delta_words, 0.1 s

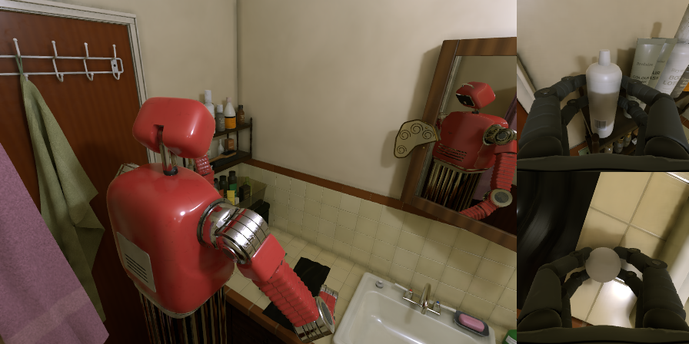R 313 1078 838, 8 92 38, 98 0 -20, 28, tips 19 -21 145, 18 23 146, -18 24 146, -18 -24 146. L -372 270 1263, -43 12 90, 90 0 43, 42, tips 18 30 146, 18 -28 146, -18 -28 146, -18 29 146. Camera 1106, 1 39 92, 100 -2 0

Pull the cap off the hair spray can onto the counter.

R right 0 close 12t500499500i500499500m500500501r500500501 L right 0 close 13t500501500i500500501m500500501r500500501
